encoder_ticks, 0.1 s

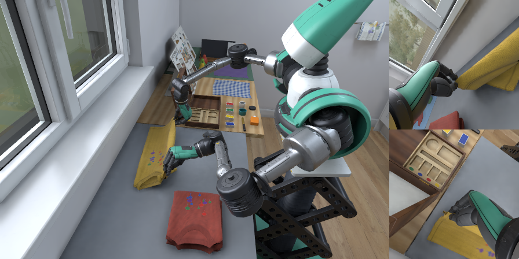R joints 92 47 -101 89 79 -85 -132, 544 -281 87, 57 -20 -79, -82 -9 -57, 0, tips 14 41 125, 22 52 126, 5 52 126, -13 47 121, -27 49 110. L joints 70 34 -98 114 -7 -96 91, 513 99 91, 44 30 -85, -87 -7 -48, 0, tips 15 -47 122, 24 -56 127, 4 -42 123, -12 -47 122, -28 -49 110. Torso joints 236. Base. Camera 356 834 783, 7 -83 -56, -99 -11 4
3096,2581,898,3066,2943,1085,541,0,14,41,125,22,52,126,5,52,126,-13,47,121,-27,49,110,2840,2440,935,3341,1972,953,3082,0,15,-47,122,24,-56,127,4,-42,123,-12,-47,122,-28,-49,110,236,0,0,2048

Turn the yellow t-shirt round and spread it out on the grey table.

3094,2575,897,3057,2947,1081,537,0,20,77,105,19,30,116,5,41,120,-12,47,121,-27,49,110,2836,2439,932,3337,1968,955,3086,0,19,-73,107,19,-33,116,5,-37,119,-12,-47,122,-28,-49,110,236,0,0,2048
